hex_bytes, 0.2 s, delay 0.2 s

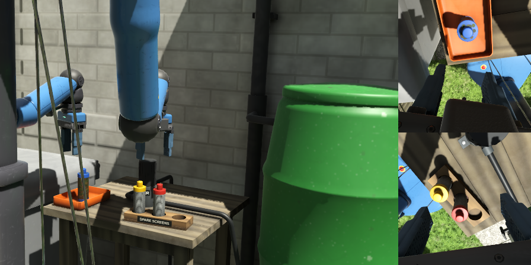R -125 298 1416, 0 100 0, 74 1 67, 94. L -400 310 1486, 0 100 1, 71 0 -70, 52. Base. Camera 1297, 1 16 99, 100 -4 0

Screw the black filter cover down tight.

done
